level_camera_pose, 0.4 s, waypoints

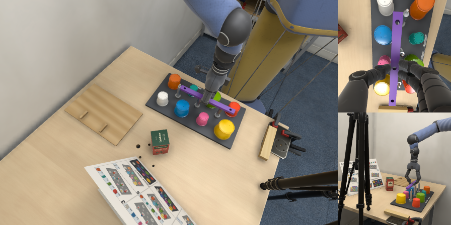R 212 635 443, 2 100 2, 48 -3 88, 17, tips 0 -20 176, 15 19 178, -15 19 178. Base. Camera 783, 6 87 49, 100 -7 0
R553659361502600502548497588017t500500500i500500500m500500500 B500500500

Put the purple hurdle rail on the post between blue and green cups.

R550658367502600504548496588002t500511496i500491497m500491497
